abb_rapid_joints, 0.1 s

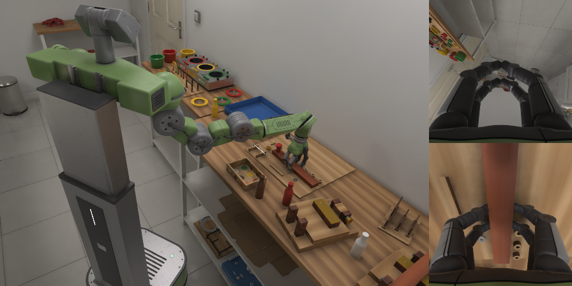R joints 45 44 44 6 38 -114 25, 502 -616 27, 0 0 -100, 85 -53 0, 34, tips 18 -24 145, 18 26 146, -18 26 146, -18 -24 145. L joints 65 -24 89 83 77 -137 -27, 358 548 263, 61 35 -71, -74 58 -35, 0, tips 18 8 146, 18 -5 146, -18 -6 146, -18 7 146. Torso joints 656. Base. Camera -672 -759 961, 72 35 -59, 46 -89 4
T_ROB_R: MoveAbsJ [44.9,43.8,43.7,5.6,37.6,-113.9,24.9], vmax, fine, tool0;
T_ROB_R: g_MoveTo 34.4;
T_ROB_R: Set_thumb [18.4,-24.2,145.4];
T_ROB_R: Set_index [18.4,26.3,145.6];
T_ROB_R: Set_middle [-18.4,26.0,145.7];
T_ROB_R: Set_ring [-18.4,-24.5,145.3];
T_ROB_L: MoveAbsJ [65.1,-24.4,89.4,83.1,76.8,-136.7,-27.1], vmax, fine, tool0;
T_ROB_L: g_MoveTo 0.0;
T_ROB_L: Set_thumb [18.4,7.6,146.2];
T_ROB_L: Set_index [18.4,-5.3,146.2];
T_ROB_L: Set_middle [-18.4,-6.1,146.2];
T_ROB_L: Set_ring [-18.4,6.8,146.0];
Set_torso [656.5];
Set_base [0.0,0.0,0.0];

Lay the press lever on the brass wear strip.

T_ROB_R: MoveAbsJ [44.9,43.7,43.8,5.6,37.7,-114.0,25.0], vmax, fine, tool0;
T_ROB_R: g_MoveTo 19.9;
T_ROB_R: Set_thumb [18.4,19.2,117.7];
T_ROB_R: Set_index [18.4,-32.2,101.2];
T_ROB_R: Set_middle [-18.4,-32.4,100.4];
T_ROB_R: Set_ring [-18.4,31.6,102.2];
T_ROB_L: Set_thumb [18.4,5.0,145.3];
T_ROB_L: Set_index [18.4,-1.2,144.9];
T_ROB_L: Set_middle [-18.4,-2.3,144.3];
T_ROB_L: Set_ring [-18.4,3.0,144.5];
